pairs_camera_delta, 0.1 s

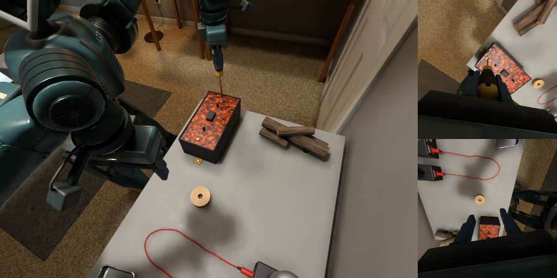R -114 59 374, 11 51 86, -99 -5 16, 55. L 29 -235 617, 11 55 83, 5 83 -56, 32. Base. Camera 628, -11 -56 -82

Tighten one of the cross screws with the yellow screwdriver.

L: position x=+1 y=-1 z=+2 rotation rx=+3.3 ry=+16.9 rz=+25.8 grip=-32 | base forward=+0 left=+0 turn_left=+0.0
